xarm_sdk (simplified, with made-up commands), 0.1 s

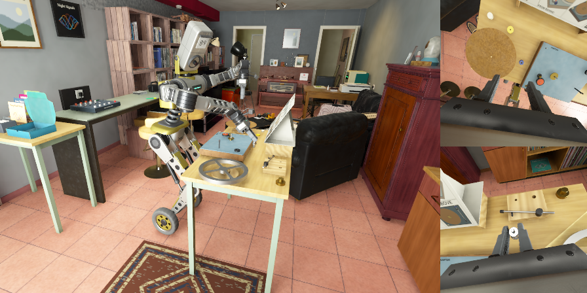R 532 -122 143, 66 15 -74, 22 -98 0, 18. L 320 270 292, 0 0 -100, 22 -98 0, 57. Base. Camera 837 -1321 581, -36 85 -37, 92 40 2
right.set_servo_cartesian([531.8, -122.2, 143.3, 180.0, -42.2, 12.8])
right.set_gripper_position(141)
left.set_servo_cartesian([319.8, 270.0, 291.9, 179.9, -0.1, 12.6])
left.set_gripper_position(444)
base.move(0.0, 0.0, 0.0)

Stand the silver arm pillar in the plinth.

right.set_servo_cartesian([488.3, -107.3, 145.4, 179.8, -42.1, 15.3])
right.set_gripper_position(66)
left.set_servo_cartesian([319.7, 270.0, 292.1, 179.9, -0.1, 12.6])
